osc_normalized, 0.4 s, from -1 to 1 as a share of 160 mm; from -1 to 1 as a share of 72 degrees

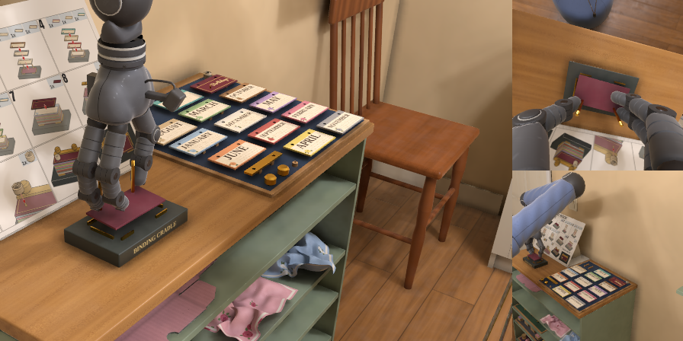R 692 146 873, 0 0 -100, 3 100 0, 56, tips 0 -40 176, 15 32 177, -15 44 178. Camera 264 880 1346, 27 -84 -46, -94 -34 7

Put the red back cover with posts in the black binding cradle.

[0.012, -0.012, -0.067, 0.002, 0.002, 0.033, 0.47, 0.000, 0.000, 0.000, 0.000, 0.000, 0.000, 0.000, 0.000, 0.000]
